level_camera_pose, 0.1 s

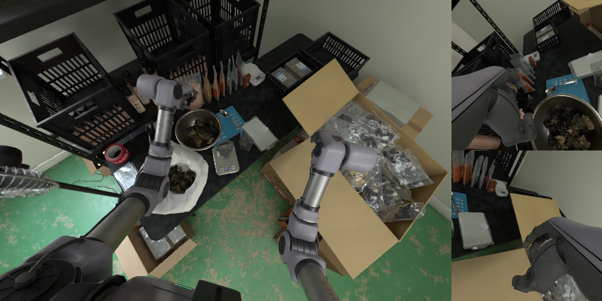R 353 614 248, 0 100 0, 24 0 97, 52, tips 15 13 124, 24 80 125, 5 80 126, -11 40 66, -27 38 59. L -164 615 459, 0 100 0, -52 0 -85, 11, tips 15 -28 108, 23 -66 110, 5 -44 69, -11 -41 62, -27 -39 56. Base. Camera 962, 0 93 36, 100 0 0
R588654312500600500524500597052t500500500i500500500m500500500r500500500l500500500 L459654365500600500448500415011t500500500i500500500m500500500r500500500l500500500 B500500500

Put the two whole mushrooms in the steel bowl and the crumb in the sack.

Rt500499500i500499500l500500499 L458658364500600500450500413008t501499499i500502500l500500499
